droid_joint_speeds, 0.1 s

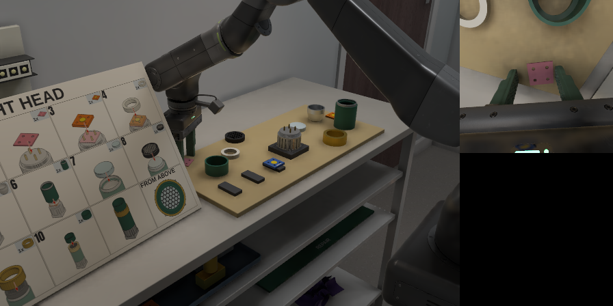R joints -8 64 55 0 60 -13, 718 23 25, 0 0 -100, -34 94 0, 53. Torso joints 460. Base. Camera -35 760 560, 57 -69 -45, -77 -64 0

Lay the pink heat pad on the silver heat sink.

[0.00, 0.00, 0.00, 0.00, 0.00, 0.00, 0.74, 0.000, 0.000, 0.000, 0.00]
